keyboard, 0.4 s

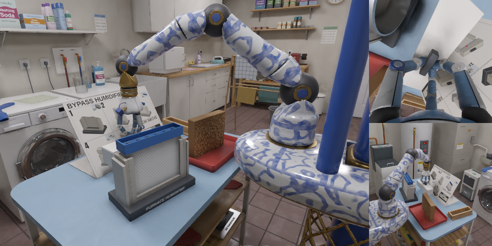R -197 328 785, 0 100 -1, -78 0 63, 9, tips 0 -18 145, 6 8 141, -5 8 141. Base. Camera 1294, 0 34 94, 100 1 0

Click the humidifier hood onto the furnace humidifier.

> d5 r88 s24 e4 z12
